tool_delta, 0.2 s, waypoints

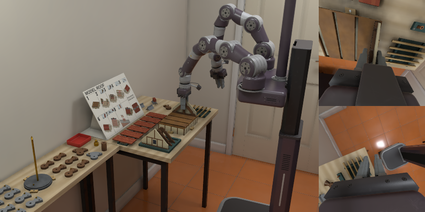R 398 759 2241, 25 94 21, 77 -7 -63, 18. L 156 849 2105, 0 100 -2, 46 2 89, 28. Base. Camera 948, 0 37 93, 100 0 0

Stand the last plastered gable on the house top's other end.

R500500500 L500499474500500500501 B500500500
